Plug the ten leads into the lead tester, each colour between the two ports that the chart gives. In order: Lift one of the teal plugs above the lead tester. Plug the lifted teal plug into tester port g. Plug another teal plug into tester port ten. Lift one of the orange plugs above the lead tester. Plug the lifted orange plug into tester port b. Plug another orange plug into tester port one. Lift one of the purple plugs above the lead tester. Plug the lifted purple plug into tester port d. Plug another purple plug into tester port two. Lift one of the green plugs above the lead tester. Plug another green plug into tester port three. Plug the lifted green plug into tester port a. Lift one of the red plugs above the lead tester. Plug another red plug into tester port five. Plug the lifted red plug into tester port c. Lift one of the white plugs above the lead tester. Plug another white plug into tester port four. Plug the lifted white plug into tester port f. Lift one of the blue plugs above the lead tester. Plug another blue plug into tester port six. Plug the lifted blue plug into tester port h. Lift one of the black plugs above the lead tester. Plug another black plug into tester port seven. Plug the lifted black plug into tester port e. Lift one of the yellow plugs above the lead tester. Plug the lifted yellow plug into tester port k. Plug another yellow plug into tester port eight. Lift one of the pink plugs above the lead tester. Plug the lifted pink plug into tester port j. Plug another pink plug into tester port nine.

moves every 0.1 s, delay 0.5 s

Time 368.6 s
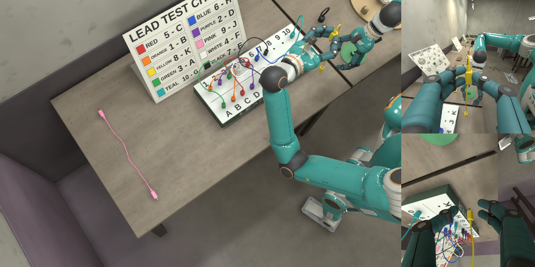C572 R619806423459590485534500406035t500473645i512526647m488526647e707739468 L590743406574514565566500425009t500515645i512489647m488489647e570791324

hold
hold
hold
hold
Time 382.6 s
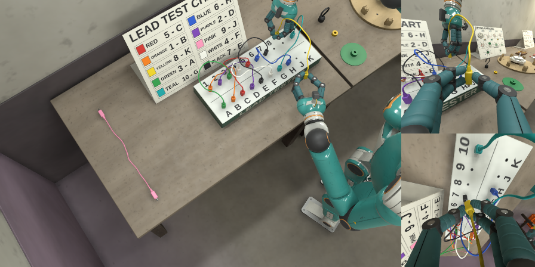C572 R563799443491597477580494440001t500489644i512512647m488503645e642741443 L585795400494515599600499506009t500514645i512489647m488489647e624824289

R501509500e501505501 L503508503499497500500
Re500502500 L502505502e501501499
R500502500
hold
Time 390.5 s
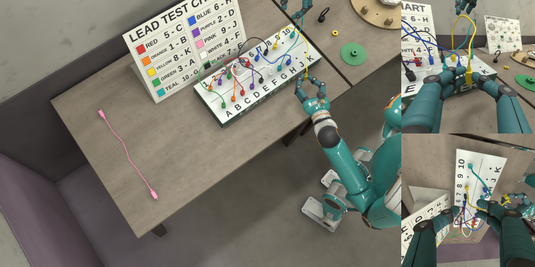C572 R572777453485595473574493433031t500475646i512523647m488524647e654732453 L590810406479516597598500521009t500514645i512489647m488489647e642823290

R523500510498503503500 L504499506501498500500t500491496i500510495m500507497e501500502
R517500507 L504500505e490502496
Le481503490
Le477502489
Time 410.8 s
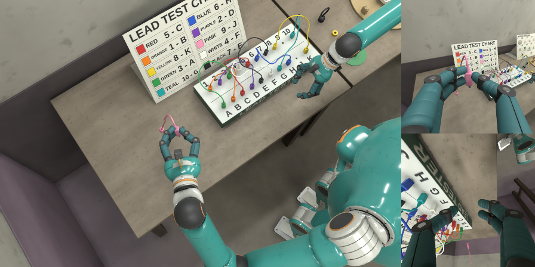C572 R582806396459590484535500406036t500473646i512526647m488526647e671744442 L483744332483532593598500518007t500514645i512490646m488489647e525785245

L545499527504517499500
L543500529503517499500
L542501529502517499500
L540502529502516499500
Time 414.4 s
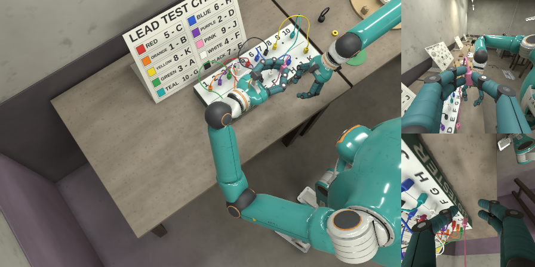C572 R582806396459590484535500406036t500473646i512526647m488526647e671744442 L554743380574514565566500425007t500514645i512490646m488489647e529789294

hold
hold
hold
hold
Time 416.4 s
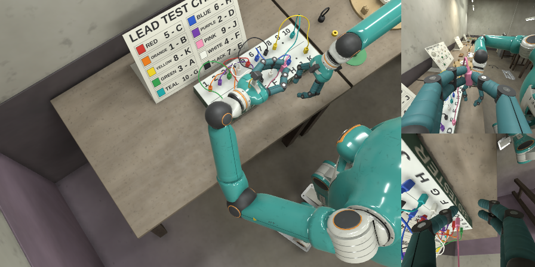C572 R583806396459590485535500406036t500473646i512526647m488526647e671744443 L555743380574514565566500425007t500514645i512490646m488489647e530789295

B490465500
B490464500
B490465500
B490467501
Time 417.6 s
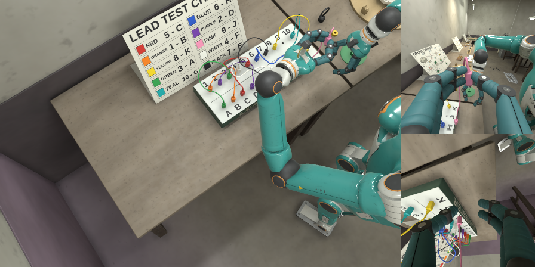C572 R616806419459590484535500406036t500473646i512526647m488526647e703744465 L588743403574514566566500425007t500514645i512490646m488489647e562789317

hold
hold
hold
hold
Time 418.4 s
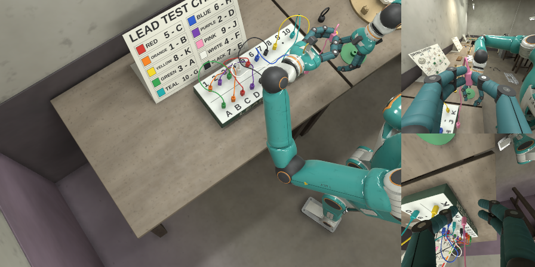C572 R619806422459590484535500406036t500473646i512526647m488526647e707744468 L591743405574514566566500425007t500514645i512490646m488489647e567789320

hold
hold
hold
hold
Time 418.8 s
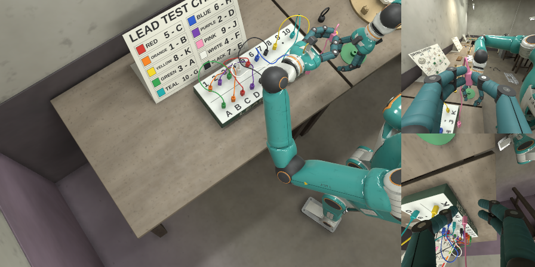C572 R619806422459590484535500406036t500473646i512526647m488526647e707744468 L591743405574514566566500425007t500514645i512490646m488489647e567789320

hold
hold
hold
hold
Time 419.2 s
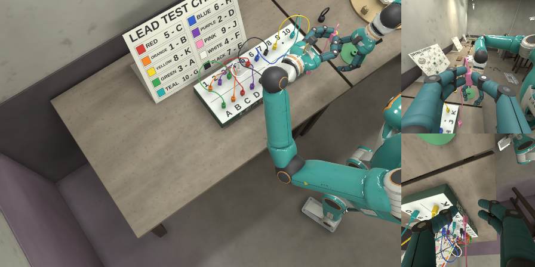C572 R619806422459590484535500406036t500473646i512526647m488526647e707744468 L591743405574514566566500425007t500514645i512490646m488489647e567789320

hold
hold
hold
hold
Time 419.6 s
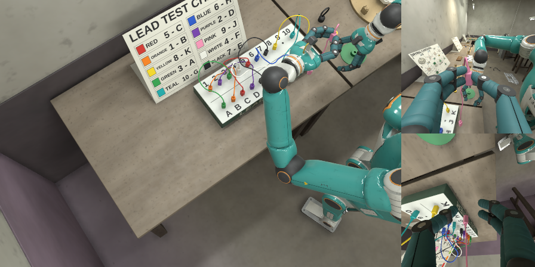C572 R619806422459590484535500406036t500473646i512526647m488526647e707744468 L591743405574514566566500425007t500514645i512490646m488489647e567789320

hold
hold
hold
hold
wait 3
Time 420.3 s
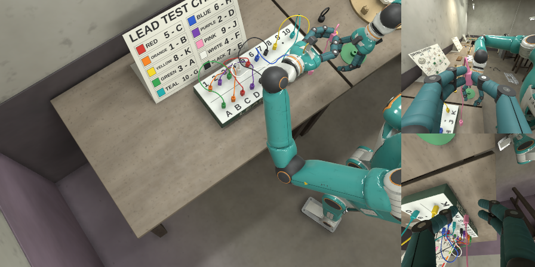C572 R619806422459590484535500406036t500473646i512526647m488526647e707744468 L591743405574514566566500425007t500514645i512490646m488489647e567789320

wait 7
R498501500500498500500
R496501501500496499500
R492502501500493499500
R488503501500489499500t500501500m500499500
R485503502501486498500
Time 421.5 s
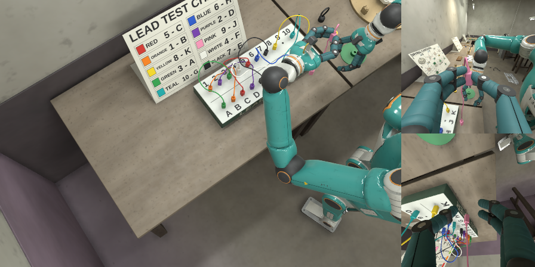C572 R619806422459590484535500406036t500473646i512526647m488526647e707744468 L591743405574514566566500425007t500514645i512490646m488489647e567789320

R483504503501485498500
R483504502501484498500
R484504502501484498500i500499500
R484504502500484498500
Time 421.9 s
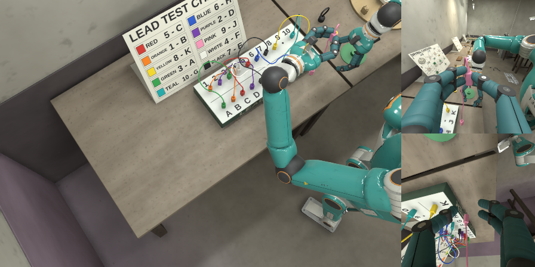C572 R618806422461590482541499409036t500473646i512526647m488526647e705744468 L591743405574514566566500425007t500514645i512490646m488489647e567789320

R483504502500485498500t500501500
R481504498501486498500i500499500m500499500
R480504492501488498500t500503500i500497500m500497500
R482504487501493499500t500505499i500496499m500497499
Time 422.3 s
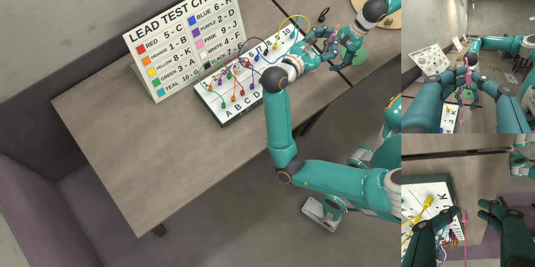C572 R611808422468592475560499420035t500473646i512526647m488525647e697747468 L591743405574514566566500425007t500514645i512490646m488489647e567789320

R485503484501497500500t500503500i500497500m500497500
R489502487500499500500t500504499i500497500m500497500
R493502492t500499500i500499500m500499500
Rt500499500
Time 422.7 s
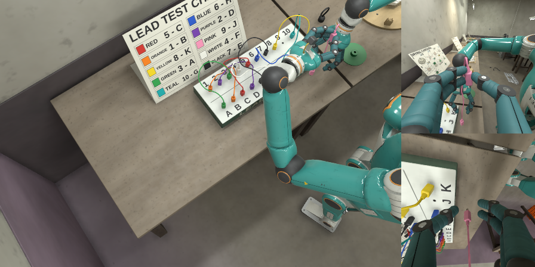C572 R603810422478593469577497436034t500474646i512525647m488525647e686749467 L591743406574514566566500425007t500514645i512490646m488489647e567789320

R499500499
hold
hold
R501500499t500501500i500499500m500499500
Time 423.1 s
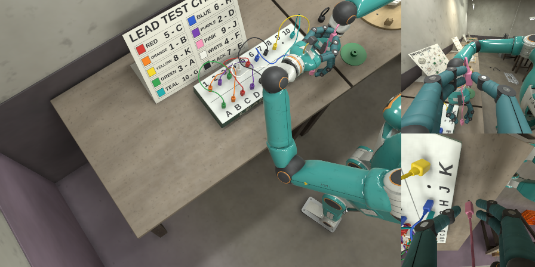C572 R597811416481593468581496442026t500478645i512522646m488522646e677752464 L591743405574514566566500425007t500514645i512490646m488489647e567789320

R501501499t500506498i500496499m500496499
Rt500504500i500496500m500496500
Rt500504501i500496501m500496501
Rt500502501i500497501m500497501
Rt500504500i500496500m500496500
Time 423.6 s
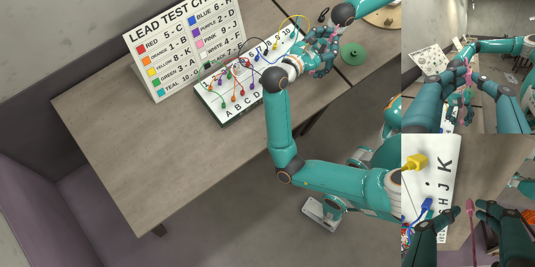C572 R596812416481593468581496442027t500478645i512521646m488521646e676752464 L591743405574514566566500425007t500514645i512490646m488489647e567789320

Rt500505500i500494500m500495500
Rm500495500
Rt500504500i500495500m500495500
Rt500499500i500499500m500495500
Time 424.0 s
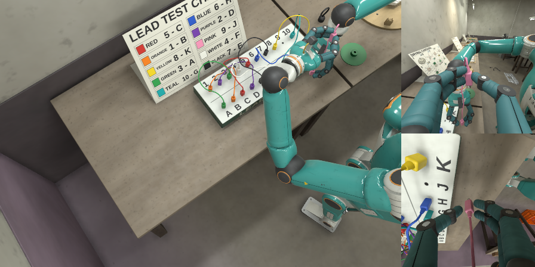C572 R596812415481593468581496442019t500482645i512518646m488518646e676752464 L591743405574514566566500425007t500514645i512490646m488489647e567789320

Rt500499500i500500499m500495500
Rm500495500
Rt500502499i500497499m500499499
Rt500509497i500492498m500496498
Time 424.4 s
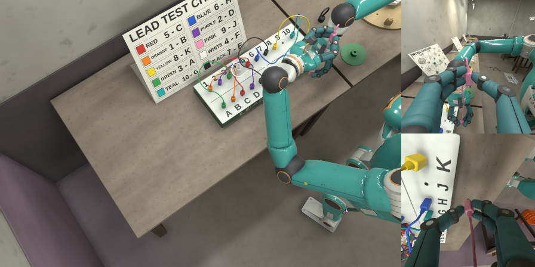C572 R596812415481593468581496442011t500486645i512513647m488514647e676752464 L591743405574514566566500425007t500514645i512490646m488489647e567789320

Rt500514494i500488496m500492496
Rt500516493i500486494m500490495
Ri500485494
Ri500483493m500493497
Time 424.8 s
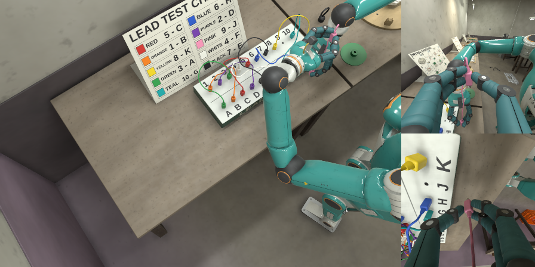C572 R596812415481593468581496442008t500485646i512513647m488508647e676752464 L591743405574514566566500425007t500514645i512490646m488489647e567789320

Rt500508497i500487495m500498500
R500496500 L498500499
R500491500m500498499 L496500497
R501484501501500499500m500497498e499487501 L493502492500497500500
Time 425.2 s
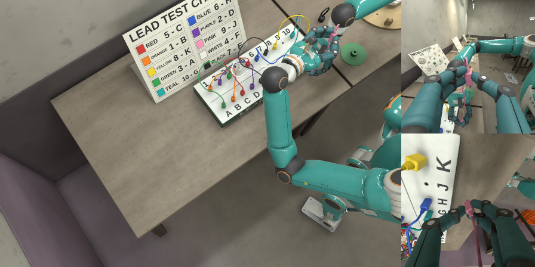C572 R596812415481593468581496442002t500489644i512512647m488504645e676752464 L591743405574514566566500425007t500514645i512490646m488489647e567789320

R501478502501500498500 L492505487500492500500
R500472503501500497500 L490508485500490500500
R499467504502501496500 L487511484500489500500
R496462506502501496500 L486512485500489500500
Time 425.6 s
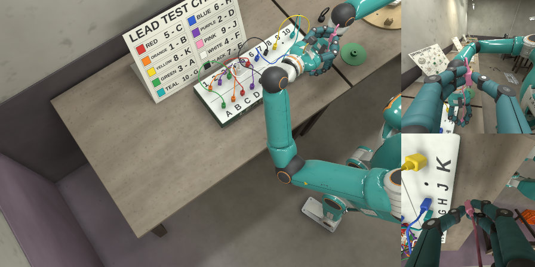C572 R596811415481593468581496442002t500489645i512512647m488504645e676752464 L590743405574514566566500425007t500514645i512490646m488489647e567789320

R493458507502502497500 L487514487500488500500
R490459509503502498500 L489515489500488500500
R487462512504502498500e486476494 L490516492499488500500
R484469518504502498500e485479493 L492517498499488500500
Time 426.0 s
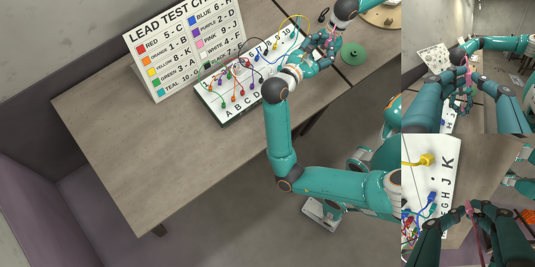C572 R597802416484594469581495442002t500489645i512512647m488503645e675746464 L587745401568514572573500432007t500514645i512490646m488489647e567792313

R480476524504502498500i500486494m500498499e484484492 L495517505500489500500
R478483529504502498500e482489491 L498517510500489500500
R477487532504502498500e482491490 L498518513500488500500
R477492534504502499500t500510496i500485494e482493489 L500517517500488500500
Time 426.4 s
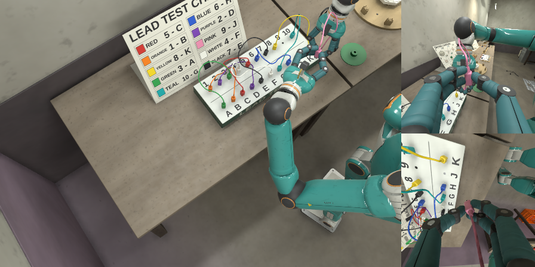C572 R594785419487595473579494439002t500489645i512512647m488503645e671737463 L581750395554514583584500446007t500514645i512490646m488489647e570798302

R476497534504501501500t500509496i500486494e481496488 L501515520500488500500
R476499533504501501500t500511495i500485493m500497499e481497487 L504515522499489501500
R478500532503501501500t500512494i500483492m500496498 L506516522499489500500
R483502529503501501500t500513494m500495498 L508515519500489500500
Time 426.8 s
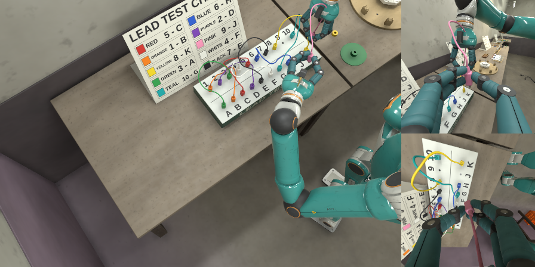C572 R586774429489597479577495436002t500489645i512512647m488503645e664730459 L578758397538515591592499461007t500514645i512490646m488489647e575804296

R487504524503500502500 L509514515500489500500
R491511518m500496498 L509516512500490500500
R494519512500498500500t500508497i500486494m500499500 L509518510500491500500
R497525507499498499500 L510521508500491500500
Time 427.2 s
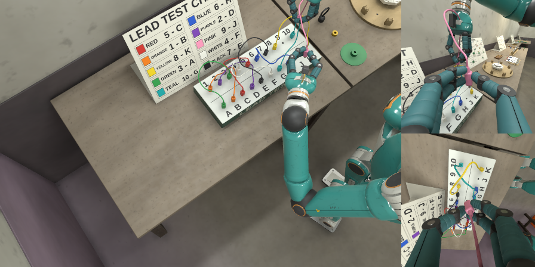C572 R575771444489598484576498435001t500489645i512512647m488503645e655727454 L578765405522515596598500478007t500514645i512490646m488489647e582809299

R500528504499498499500 L512525506500491500500
R503531500498498498500 L514529503500492501500
R504532498498497498500 L515531501499492501500
R505532496497497497500t500510496i500489496m500496498 L514531500499493500500
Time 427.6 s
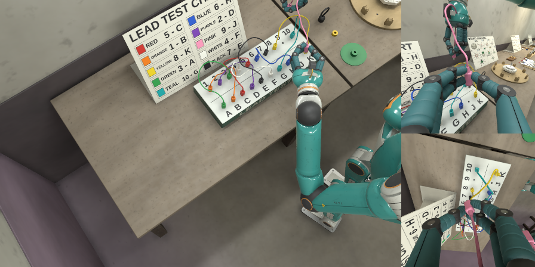C572 R569774454488598487576501435001t500489644i512512647m488503644e649729449 L581772412506515599600499494007t500514645i512490646m488489647e592815303

R507531493496496497500e500514500 L513531499500494500500
R506529492497496498500 L511530498500494500500
R504528493498496498500 L510528498500494500500
R503525493497496498500 L509526499500495500500
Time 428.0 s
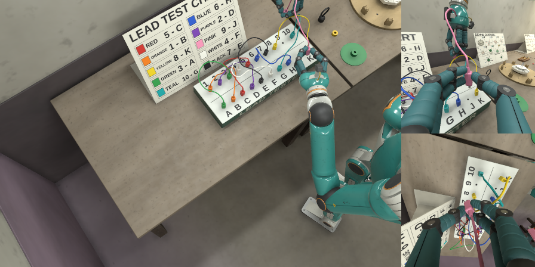C572 R569786456490598484578497437002t500489645i512512647m488503645e647735448 L586782415494515599600500507007t500514645i512490646m488489647e607821302

R503522493497496498500 L507522498500496500500
R503518494498497499500 L504518498500497500500
R504515496 L503514499500498500500
R502510498500499500500 L502511500500498500500
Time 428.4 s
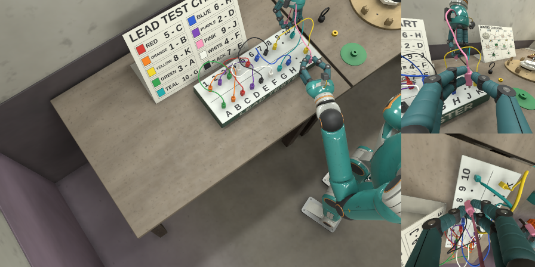C572 R571798454495598480581492441001t500489645i512512647m488503645e647742448 L591794415485516598599500515007t500514645i512490646m488489647e624824297

R501506500 L501508500
R500503500 L500504500
hold
hold
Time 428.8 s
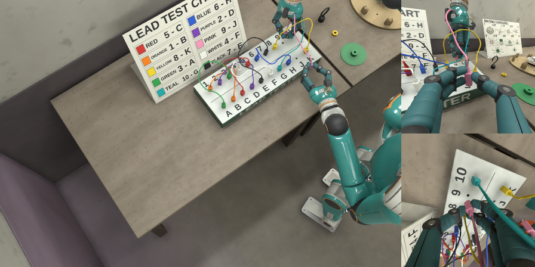C572 R573808451499597476584487447001t500489645i512512647m488503645e646748447 L594804414478515596597500523007t500514645i512490646m488489647e634824294

R499502499501500499500
R499505498501500498500 L500500500
R499505498
R499504499
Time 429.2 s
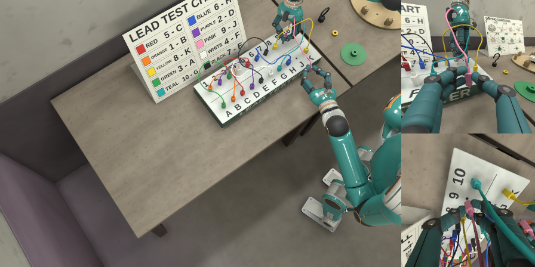C572 R574812450500597475584487448001t500489645i512512647m488503645e646749447 L595809414476515596597500525007t500514645i512490646m488489647e636824293

hold
hold
hold
hold
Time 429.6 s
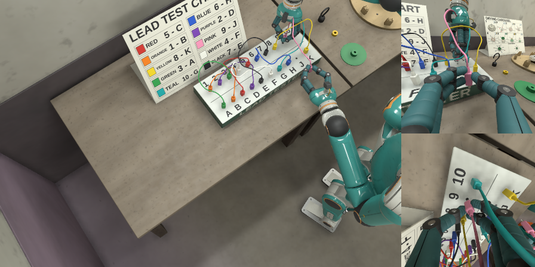C572 R574813450501597476584486448001t500489645i512512647m488503645e645750446 L595809414476515596597500525007t500514645i512490646m488489647e636824293

hold
R500500501
R500502501
R500504500
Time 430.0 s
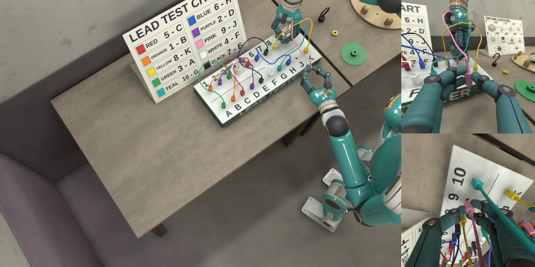C572 R573814450501597476584486448001t500489645i512512647m488503645e645750445 L595809414476515596597500525007t500514645i512490646m488489647e636824293

hold
R500502500
hold
Rt500510495i500487495m500496498
Rt500513494i500486494m500494497
R500502500t500514494i500484494m500493497
